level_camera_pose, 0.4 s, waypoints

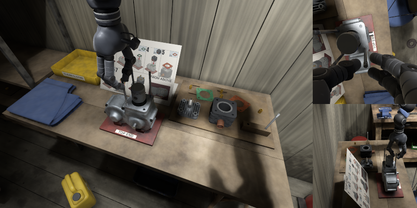R -117 320 406, 0 100 0, -56 0 -83, 13, tips 0 -19 177, 15 18 178, -15 17 178. Base. Camera 607, 0 74 68, 100 0 0
R471580351500600500444500417013t500500500i500500500m500500500 B500500500

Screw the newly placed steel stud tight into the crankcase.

R470580350500600500524500403013
